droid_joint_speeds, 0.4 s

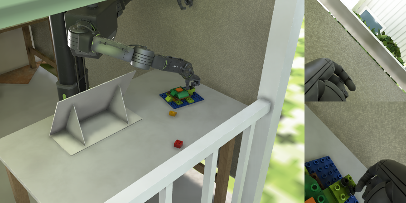R joints 81 6 -115 67 94 -26 -4, 551 95 56, 1 0 -100, 43 90 0, 12, tips 15 23 91, 14 57 92, 5 37 62, -9 34 55, -18 32 50. L joints 110 98 -87 128 79 -45 24, 469 341 414, 48 -13 -87, -84 23 -50, 11, tips 14 -22 90, 14 -56 91, 5 -37 62, -8 -34 55, -18 -33 50. Torso joints 763. Base. Camera 819 -1597 1077, -23 81 -55, 96 28 0

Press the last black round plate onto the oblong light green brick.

[0.01, 0.01, -0.02, 0.04, -0.05, 0.02, 0.07, 0.87, 0.000, 0.000, 0.000, 0.000, 0.000, 0.000, 0.000, 0.000, 0.000, 0.000, 0.000, 0.000, 0.000, 0.000, 0.000, 0.00, 0.00, 0.00, 0.00, 0.00, 0.00, 0.00, 0.86, 0.000, 0.000, 0.000, 0.000, 0.000, 0.000, 0.000, 0.000, 0.000, 0.000, 0.000, 0.000, 0.000, 0.000, 0.000, 0.000, 0.000, 0.000, 0.000]
